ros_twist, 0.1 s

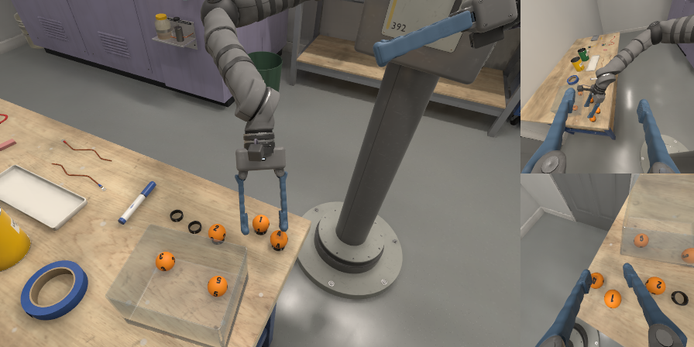R 644 -58 880, 46 44 -77, 69 -72 1, 64. L 428 23 1199, 37 -78 -51, -92 -23 -33, 124. Camera 953 166 1425, -56 -42 -72, -61 79 1

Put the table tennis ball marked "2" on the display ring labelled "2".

right_twist: {linear: {x: 0.105, y: -0.170, z: -0.009}, angular: {x: 0.05, y: -0.01, z: -0.34}}
right_gripper: {position: 0.064}
left_twist: {linear: {x: 0.000, y: 0.000, z: 0.000}, angular: {x: 0.00, y: 0.00, z: 0.00}}
left_gripper: {position: 0.124}
